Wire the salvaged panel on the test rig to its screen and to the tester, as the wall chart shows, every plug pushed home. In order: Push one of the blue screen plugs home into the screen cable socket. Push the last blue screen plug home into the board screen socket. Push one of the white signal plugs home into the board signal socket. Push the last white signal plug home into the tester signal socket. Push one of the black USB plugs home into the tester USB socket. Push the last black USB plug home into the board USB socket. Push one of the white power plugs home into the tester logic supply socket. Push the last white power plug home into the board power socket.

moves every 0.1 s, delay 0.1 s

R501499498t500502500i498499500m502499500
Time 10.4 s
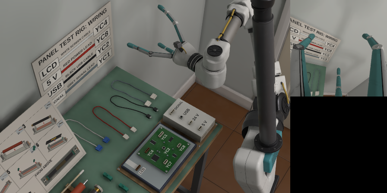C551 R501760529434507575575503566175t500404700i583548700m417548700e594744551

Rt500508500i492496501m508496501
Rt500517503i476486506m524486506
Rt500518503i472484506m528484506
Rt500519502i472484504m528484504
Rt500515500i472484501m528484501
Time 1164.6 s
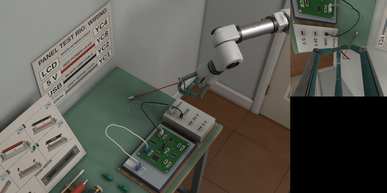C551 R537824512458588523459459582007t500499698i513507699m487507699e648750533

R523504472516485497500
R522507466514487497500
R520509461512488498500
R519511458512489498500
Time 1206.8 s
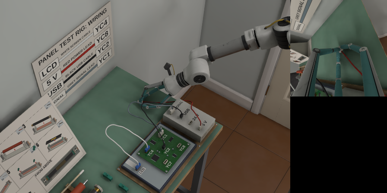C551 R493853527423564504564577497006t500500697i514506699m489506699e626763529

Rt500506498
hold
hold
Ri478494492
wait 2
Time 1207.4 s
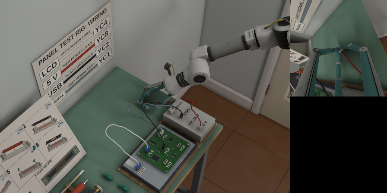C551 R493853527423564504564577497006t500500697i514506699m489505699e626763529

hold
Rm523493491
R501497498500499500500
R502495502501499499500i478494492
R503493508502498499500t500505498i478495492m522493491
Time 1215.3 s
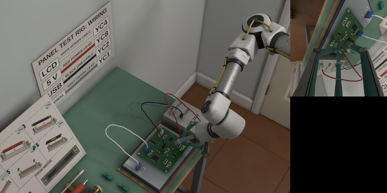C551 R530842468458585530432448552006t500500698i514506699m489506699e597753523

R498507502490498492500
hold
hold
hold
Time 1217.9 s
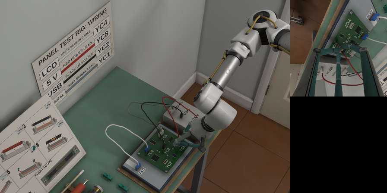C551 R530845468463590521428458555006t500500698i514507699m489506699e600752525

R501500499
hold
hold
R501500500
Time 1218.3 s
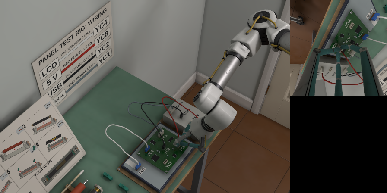C551 R530845468463590521428458555006t500500698i514507699m489506699e600752525

Rt500503499
hold
hold
hold
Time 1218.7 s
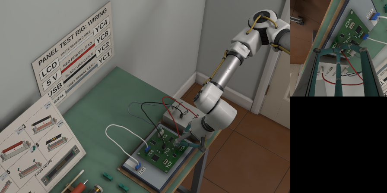C551 R530845468463590521428458555006t500500698i514507699m489506699e601752525

R500499500
hold
hold
hold
hold
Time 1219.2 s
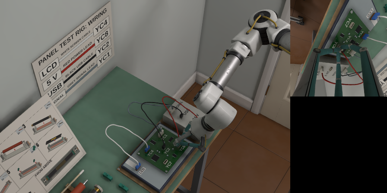C551 R530845469463590521428458555006t500500698i514507699m489506699e601752525

Ri472495489
R501499499
hold
Ri472494489
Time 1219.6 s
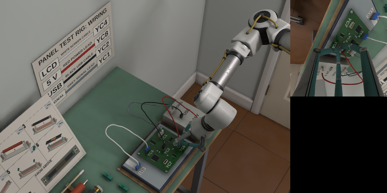C551 R530845469463590521428458555006t500500698i514507699m489506699e601752525

hold
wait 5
Rm528494488
R501500499501500500500
R501500498504499501500
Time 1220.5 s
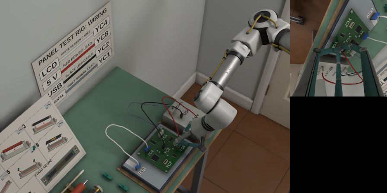C551 R530845469463590521428458555006t500500698i514507699m489506699e601752525

R501501497506499502500
R501501496508499502500
R501501496508499502500
hold
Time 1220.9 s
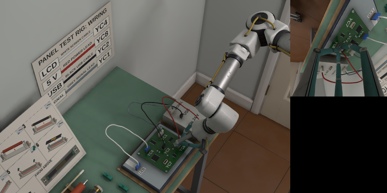C551 R530845468461588527428453551006t500500698i514507699m489506699e597753523

hold
hold
hold
R500500498502500500500
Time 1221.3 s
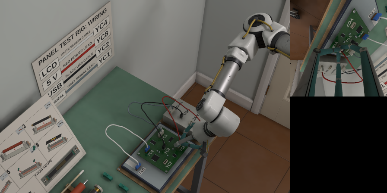C551 R530846468461587529428451549006t500500698i514507699m489506699e596754523

R500501497504499501500
R500501497506499501500
R501501496506498501500
R501501497505499501500
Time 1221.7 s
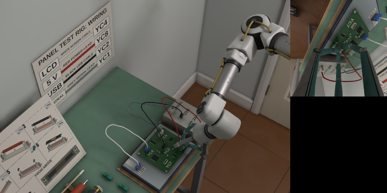C551 R530846468460585533428448546006t500500698i514507699m489506699e594755521

hold
hold
hold
hold
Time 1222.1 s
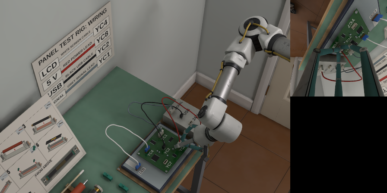C551 R530846468459584535428446545006t500500698i514507699m489506699e592755520

hold
R500501499
hold
hold
R500502499
R500502499500500499500
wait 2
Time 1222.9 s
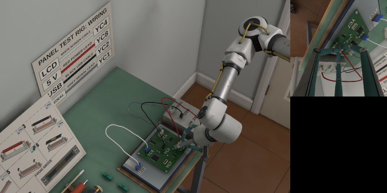C551 R530846468459584535428447544007t500501697i514507699m489507699e592755520

hold
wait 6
R501502500t500504499i468492487m532490486
R500503500t500506498i466491486m534489485
Ri467491486m533490485
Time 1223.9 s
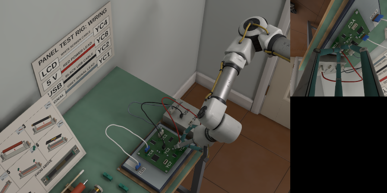C551 R530846468459584535428447544007t500501697i513507699m489507699e592755520

R500504500
hold
hold
Rt500504498i467492486
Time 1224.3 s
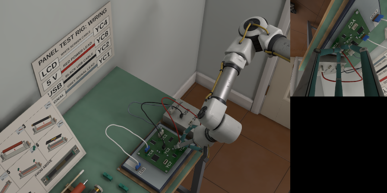C551 R530846468459584535428447544008t500502697i513507698m489507699e592756520

hold
hold
R500504500t500504499
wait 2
R500505500t500505498i465490484m536489483
R500506500t500506498i464490484m536488483
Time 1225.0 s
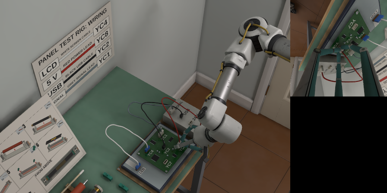C551 R530847468459584535428447544008t500502697i513508698m489507699e592756520

Rm537488483
hold
R500505501
Rt500504499
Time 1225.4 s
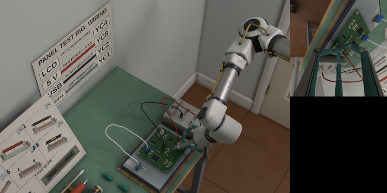C551 R530847468459584535428446544008t500503697i513508698m489508698e592756520

hold
hold
R500505501i463490483
R500506501
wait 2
R500506501m537488482
R500507501
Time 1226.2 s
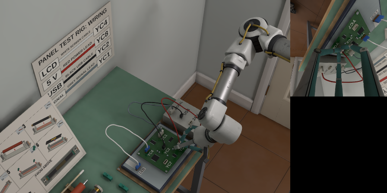C551 R530847468459584535428446544009t500503697i514508698m489508698e592756520

hold
hold
hold
R500507501
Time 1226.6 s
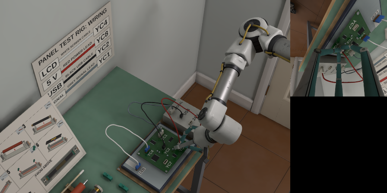C551 R530847468459584535428446544009t500503697i513508698m489508698e592756520

hold
hold
hold
hold
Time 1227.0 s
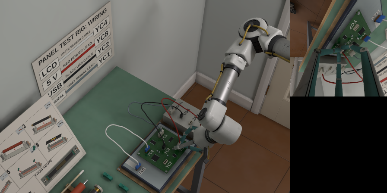C551 R530848468459584535428446544009t500503697i513508698m489508698e592757520

hold
hold
hold
hold
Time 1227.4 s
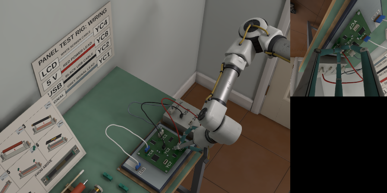C551 R530848468459584535428446544009t500503697i513508698m489508698e592757520

hold
R500503501
R500501500
R500500500
R500498500
hold
Rm538489482
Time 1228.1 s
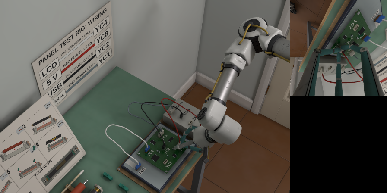C551 R530848468459584535428447544008t500502697i513508698m489507698e592756520

hold
hold
R500499500499500499500t500502499i481495493m520494492
R500498500498500497500t500501500i499500500m500500501
R500497501496500494500t500499500i501501500m499500500
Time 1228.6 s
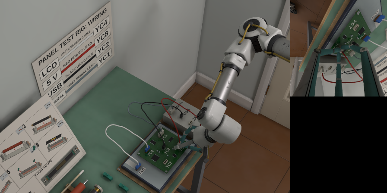C551 R530848468460585534428448545008t500501697i514508698m489507699e593756520

R499497501494500492500t500498500i501501500m499501500
R498496501494500491500t500497500i501501500m499501499
R498496500494500492500t500497500m498502500
R498495500495500494500t500486501i506505500m493504500
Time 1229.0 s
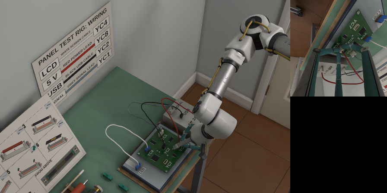C551 R531847468467590529424456547011t500499697i517509699m487508699e594753522

R499495499496500496500t500484501i508506500m494503500
Rt500486502i506504501m497501501
R500498498499500498500i501500501m501499501
R500499498i497498501
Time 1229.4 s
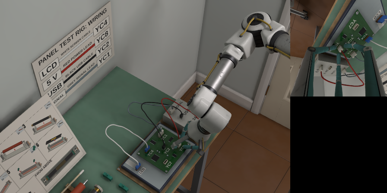C551 R530846468471592525422462549033t500482699i524514699m481511699e595752522

Rt500499500i496497500m502499500
Ri496498500
Ri496498500
Rt500496500i499500500m497501500
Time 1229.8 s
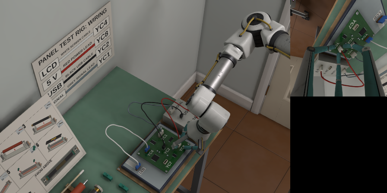C551 R530846468472593525422463549028t500481699i520511700m483510700e594752522

R502498498t500493500i504502500m494503500
R503497497
R505495496
R506493494
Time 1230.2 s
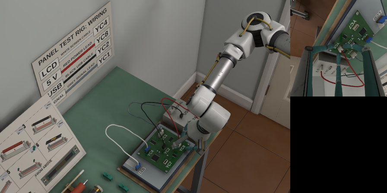C551 R531846468472593525421463549039t500474699i522513700m478513700e594752522

R507489493
R508486492
R510480490
R511475489
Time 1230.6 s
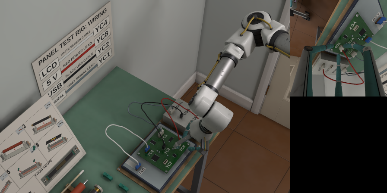C551 R533843466472593525421462549040t500474699i523513700m477513700e594751522

R511470488
R510470487
R510473488
R507478490
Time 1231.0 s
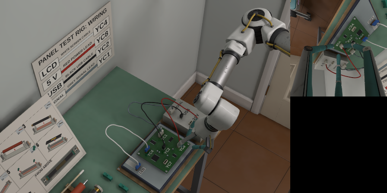C551 R536835462471592525422462549040t500474699i523513700m477513700e593747522

R505486494
hold
R502497498
hold
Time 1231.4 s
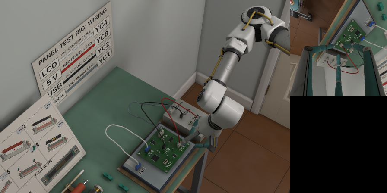C551 R537830461472593525422462549040t500474699i523513700m477513700e592746522

hold
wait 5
R500493496t500495500i504502500m496503500
R500487493t500490500i509505500m491505500
R499477489t500486500i512507500m488507500
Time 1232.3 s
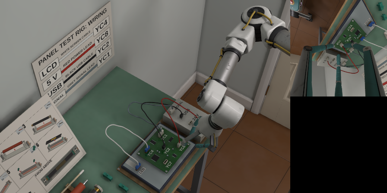C551 R538829460472593525421463549049t500469700i527515700m473515700e591745522

R499470486
R498465484
R499464484
R499467486
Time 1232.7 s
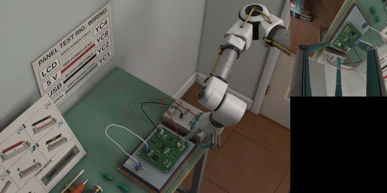C551 R537819456472592525422462549069t500459699i535520700m465520700e587741520

R500474488
R500483492
hold
R500496497
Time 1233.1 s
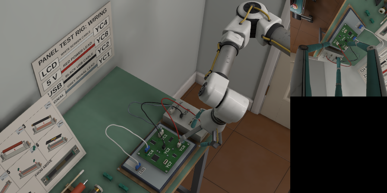C551 R537813454472593525422463549069t500459699i535520700m465520700e584738519

hold
hold
hold
hold
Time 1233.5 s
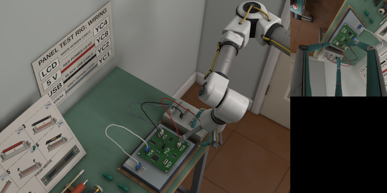C551 R537813453472593525422463549069t500459699i535520700m465520700e584738519

hold
hold
hold
hold
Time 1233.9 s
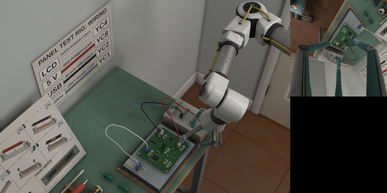C551 R537813453472593525422463549069t500459699i535520700m465520700e584738519

done
